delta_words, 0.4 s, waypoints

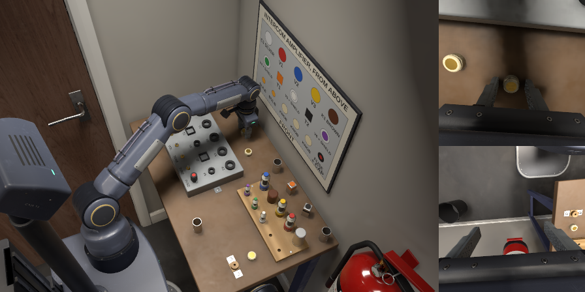R 87 1002 215, 0 100 1, -41 0 91, 110. L 93 1205 984, 0 100 0, -41 0 91, 45. Camera 1224, 0 80 60, 100 0 0

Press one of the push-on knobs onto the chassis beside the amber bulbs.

R right 0 L down 2 tipaway 0 close 40
